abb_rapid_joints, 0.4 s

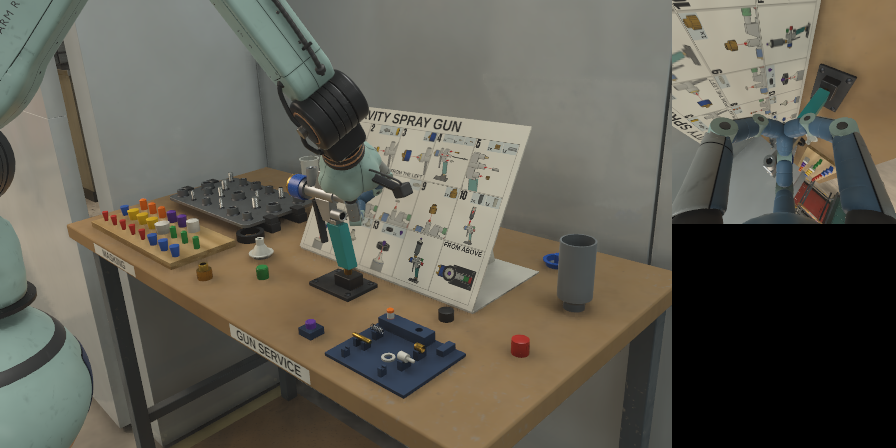R joints 35 26 115 77 47 104, 485 -153 946, 56 41 -72, -81 45 -38, 0, tips 0 -8 133, 8 4 133, -5 4 131. Torso joints 260. Base. Camera -167 -835 1268, 62 70 -35, 73 -68 -7
MoveAbsJ [34.9,25.5,114.8,77.4,47.1,103.5], vmax, fine, tool0;
g_MoveTo 0.0;
Set_thumb [0.0,-8.3,132.6];
Set_index [7.5,4.0,132.7];
Set_middle [-4.9,3.7,130.9];
Set_torso [259.6];
Set_base [0.0,0.0,0.0];

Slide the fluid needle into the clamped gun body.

MoveAbsJ [33.8,24.9,115.8,78.4,46.3,103.2], vmax, fine, tool0;
Set_thumb [0.0,-2.3,128.6];
Set_index [-1.4,-1.0,125.7];
Set_middle [0.2,-0.3,126.9];
Set_base [0.0,0.1,0.0];
